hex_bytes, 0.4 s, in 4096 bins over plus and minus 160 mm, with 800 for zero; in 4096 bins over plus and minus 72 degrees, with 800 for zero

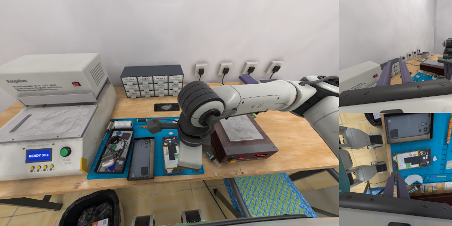R 51 385 146, 0 100 0, 18 0 98, 9. L -370 125 195, 62 -1 79, 79 0 -62, 24. Base. Head -5 46. Camera 479, 0 72 70, 100 0 0

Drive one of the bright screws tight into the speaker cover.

8008008007FC804252FFF800800800800800800CFF800800800800800
